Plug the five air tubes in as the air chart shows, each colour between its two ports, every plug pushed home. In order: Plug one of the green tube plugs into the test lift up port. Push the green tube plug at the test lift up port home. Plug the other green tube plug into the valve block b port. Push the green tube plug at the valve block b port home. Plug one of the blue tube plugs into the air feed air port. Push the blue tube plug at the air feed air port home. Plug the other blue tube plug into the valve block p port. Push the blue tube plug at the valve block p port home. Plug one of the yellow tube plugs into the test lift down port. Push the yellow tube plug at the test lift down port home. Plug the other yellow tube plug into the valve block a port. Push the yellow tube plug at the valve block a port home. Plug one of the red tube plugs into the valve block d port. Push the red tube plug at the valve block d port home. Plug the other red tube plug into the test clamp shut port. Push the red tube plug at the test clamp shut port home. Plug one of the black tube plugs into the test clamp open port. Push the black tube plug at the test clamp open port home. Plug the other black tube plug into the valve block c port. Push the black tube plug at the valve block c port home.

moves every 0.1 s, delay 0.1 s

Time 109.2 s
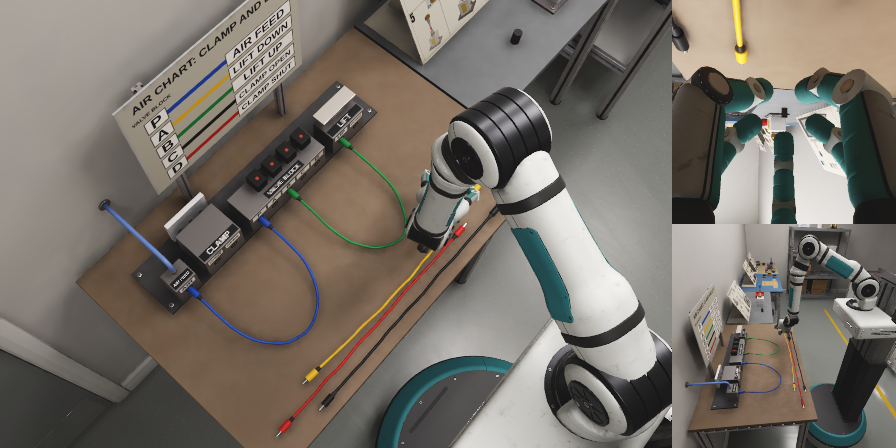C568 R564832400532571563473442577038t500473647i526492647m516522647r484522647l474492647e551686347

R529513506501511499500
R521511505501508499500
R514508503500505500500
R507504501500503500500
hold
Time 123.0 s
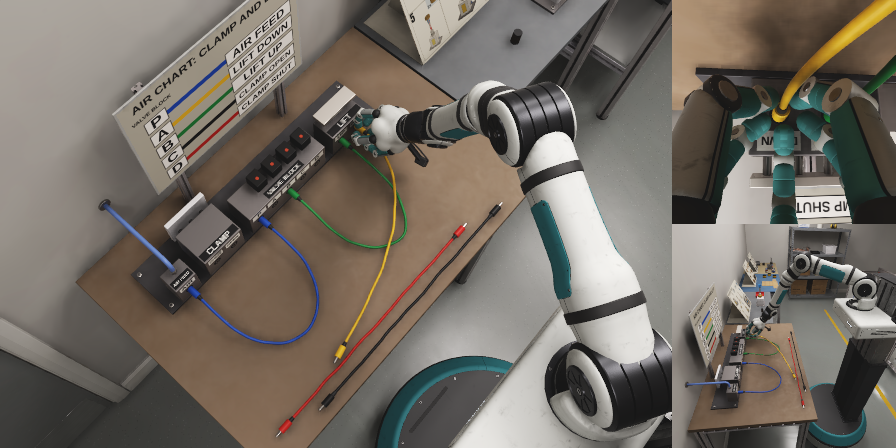C568 R518841440446574540417446488023t500480646i519493647m511515647r489515646l482494647e569707364

R504494496t500495500i505499500m503504500r495507501l495498500
R506491494t500495500i506499500m504505500l494498500
R508483492r498503500
R509475491i503499500m502503500
R511464489
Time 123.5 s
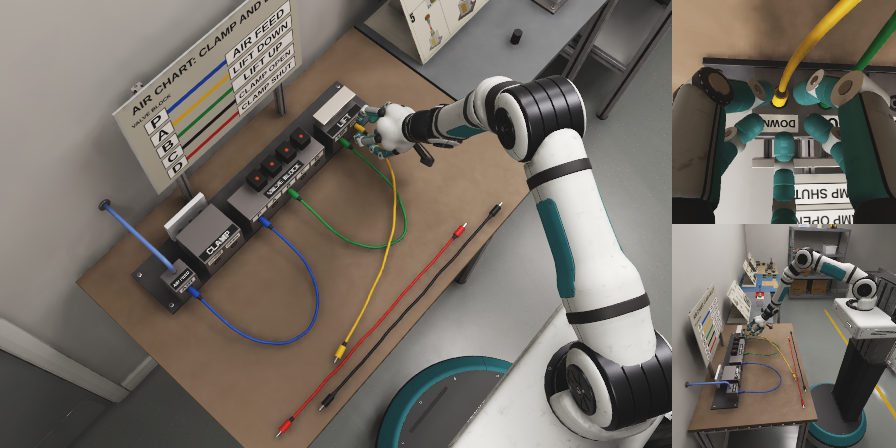C568 R521835437446574540417446488037t500474646i525492646m515521646r484522647l475492646e570702363

R512459488
R508471492
hold
hold
R500500500
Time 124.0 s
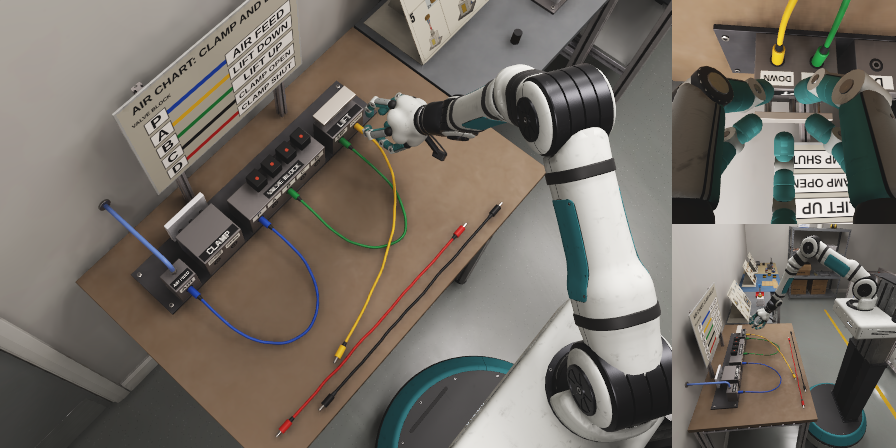C568 R525822434446574540417446488038t500473646i525492646m516522646r484522647l474492646e573688359

R501499498500499500500
R500498492500496500500
R498498486500493500500
R497499479500489500500
R496500472500486499500
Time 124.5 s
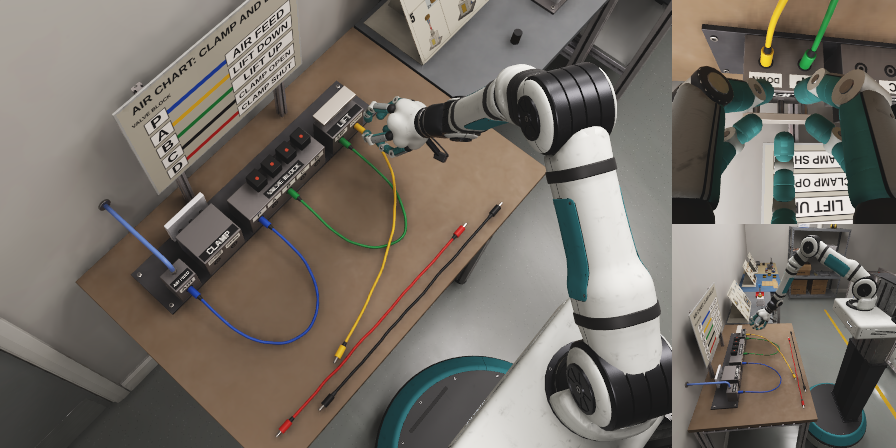C568 R524822430443574535418446482038t500473646i525492646m516522646r484522647l474492646e574687358

R495500467500484499500
R494499464500482500500
R494500461500481500500
R494501461499482500500
R494501461499482501500
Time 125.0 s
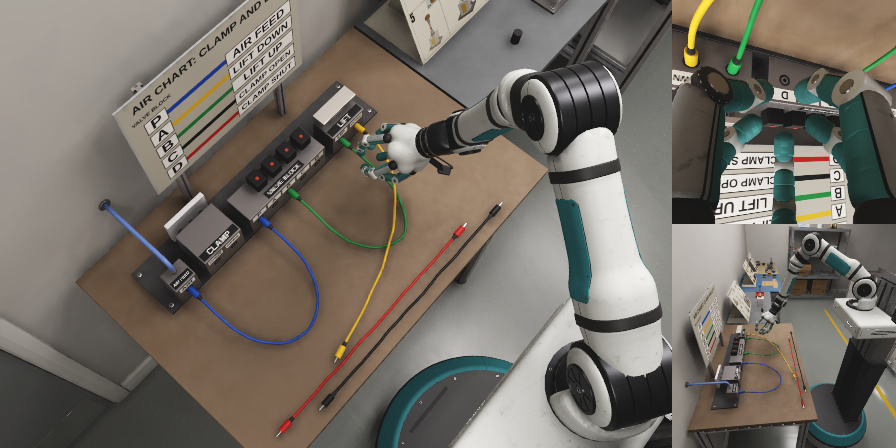C568 R521822410436575516427447456038t500473646i525492646m516522646r484522647l474492646e574684357

R494501460500481501500
R494501460500481501500
R494501460500482501500
R494502460500482501500
R494502459499481501500
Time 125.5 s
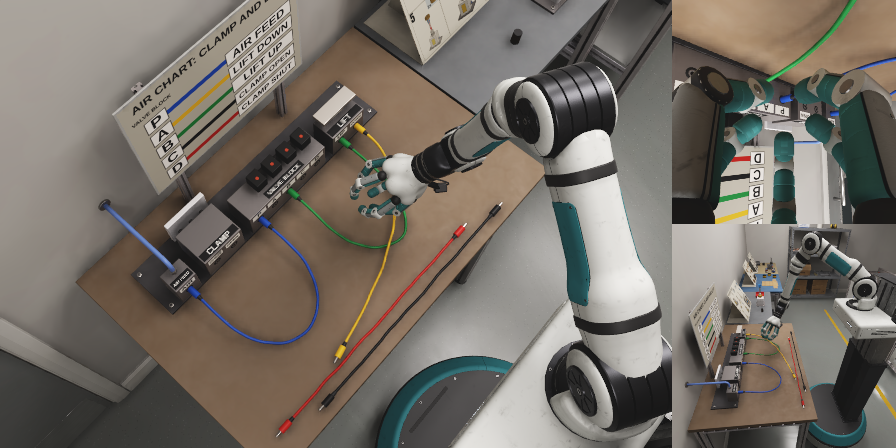C568 R517824386433574491449446433038t500473646i525492646m516522646r484522647l474492646e571683355

R494503459499481500500
R494503458499481501500
R494504459499482501500
R493504458499482501500
R493505458500482501500
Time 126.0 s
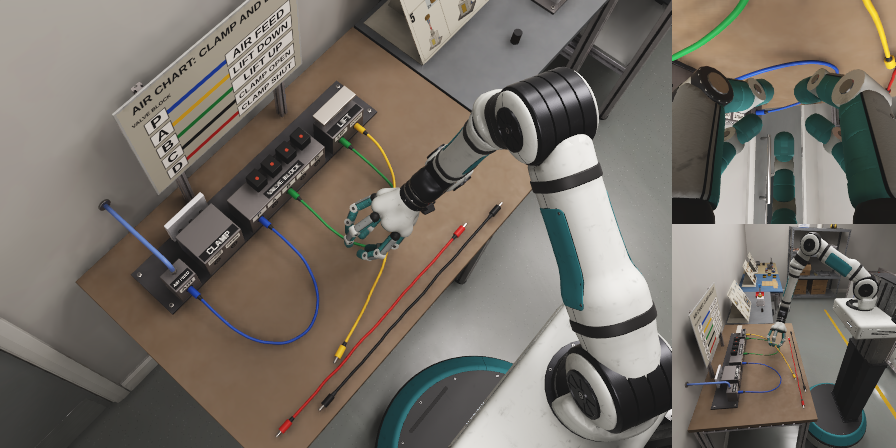C568 R513826365439573470473445421038t500473646i525492646m516522646r484522647l474492646e566684354

R494506458500482501500
R494507457499481501500
R494508457498481501500
R494510457499482501500
R494512457499482501500
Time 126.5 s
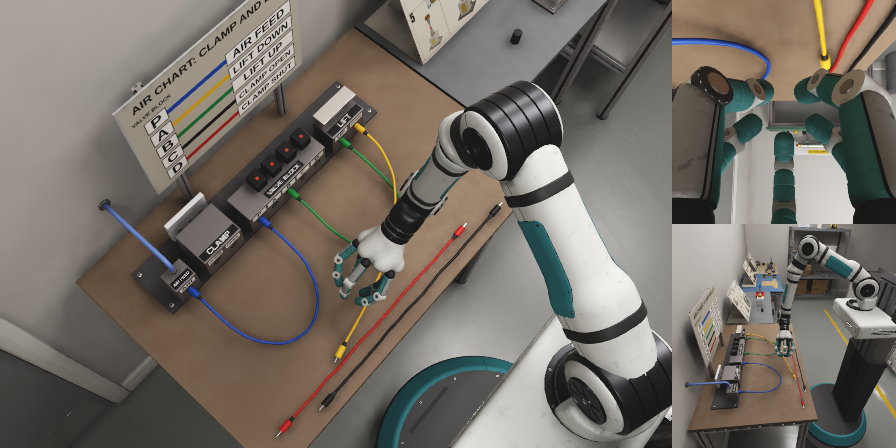C568 R510830341452572449503444417038t500473646i525492646m516522646r484522647l474492646e555686350

R495513461499484500500
R495512469499488500500
R497511478499492501500
R498508486500494501500
R500504493
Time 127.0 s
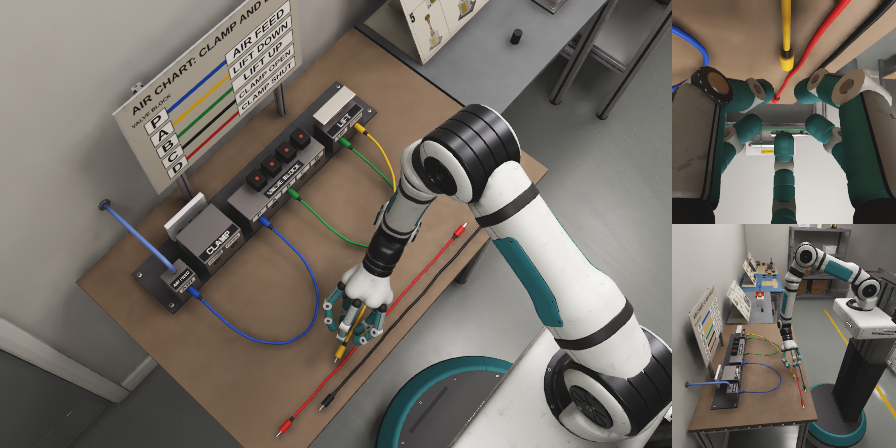C568 R507837323466571438524443422038t500473646i525492646m516522646r484522647l474492646e543694345

hold
hold
hold
hold
R498504494501500499500
R495509488503499498500
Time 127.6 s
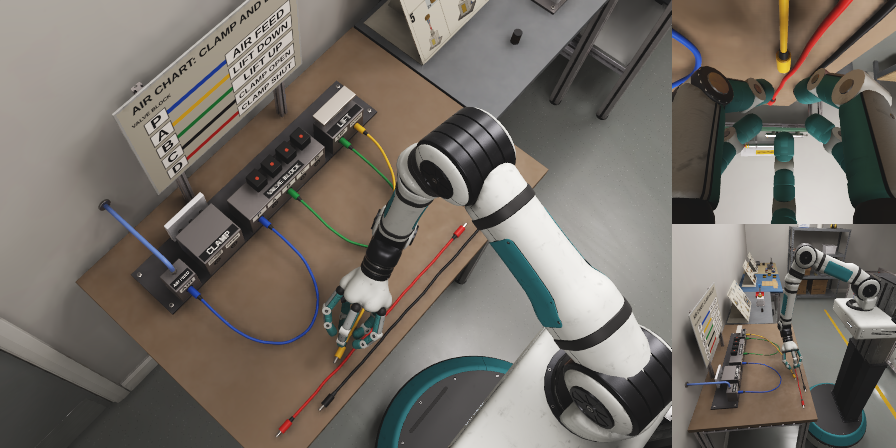C568 R507838323466571438524443421038t500473646i525492646m516522646r484522647l474492646e542694345

R493513485504499498500
R493515485504500498500
R496514490
R498510496501500500500
hold
